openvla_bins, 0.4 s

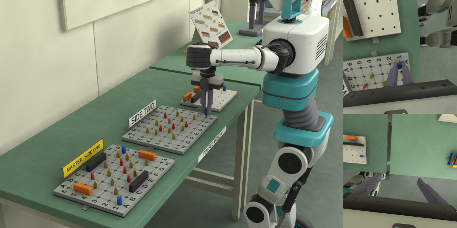R 443 -471 2371, 0 91 42, 50 -37 79, 128. L 152 -14 1974, 0 91 42, 89 19 -41, 14. Base. Camera 856, -1 -91 -42

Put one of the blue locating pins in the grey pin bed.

128 128 128 128 128 128 255 129 133 130 128 128 128 0 128 128 128
